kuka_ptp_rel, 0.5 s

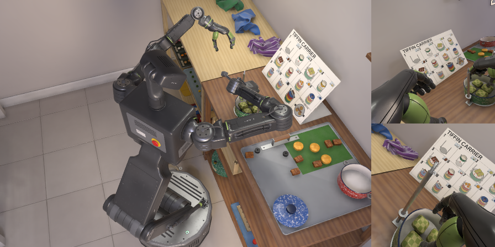R joints 101 46 -109 121 45 -79 105, 506 -177 925, 16 4 -99, 93 -33 14, 40, tips 15 9 124, 15 85 125, 6 44 75, -10 40 66, -22 39 60. L joints 81 16 -41 52 92 -83 -16, 607 40 1067, -23 -39 -89, -60 78 -19, 60, tips 15 -9 125, 21 -85 125, 4 -84 125, -12 -85 122, -27 -87 109. Torso joints 370. Base. Camera -630 -669 2286, 47 38 -80, 59 -81 -4

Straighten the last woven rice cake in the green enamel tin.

R: PTP_REL {A1 -1.78, A2 -6.95, A3 2.22, A4 -5.64, A5 4.29, A6 -13.15, A7 16.89}
R: GRIP(40.8)
L: PTP_REL {A1 0.13, A2 -0.02, A3 0.01, A4 -0.04, A5 0.01, A6 -0.08, A7 0.06}
SET_torso({t1 -1.1})
